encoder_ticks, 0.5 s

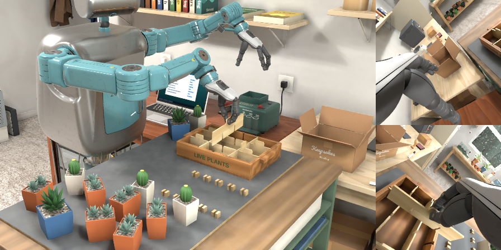R joints 96 3 -87 88 47 -91 90, 546 56 162, 8 3 -100, 99 -11 8, 0, tips 15 38 124, 22 52 126, 4 54 125. L joints 93 82 -60 114 80 -82 32, 468 400 264, 0 0 -100, -100 0 0, 96, tips 15 12 123, 21 -106 124, 4 -106 125. Torso joints 299. Base. Camera 1147 -1203 695, -48 79 -37, 85 52 1
3143,2082,1063,3046,2581,1009,3072,0,15,38,124,22,52,126,4,54,125,3103,2976,1362,3347,2955,1121,2408,96,15,12,123,21,-106,124,4,-106,125,299,0,0,2048

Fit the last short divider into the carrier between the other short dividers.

3129,2027,1059,3016,2562,1006,3094,0,16,48,121,21,46,123,5,51,124,3102,2977,1362,3347,2956,1122,2407,96,15,12,123,21,-106,124,4,-106,125,299,0,0,2048
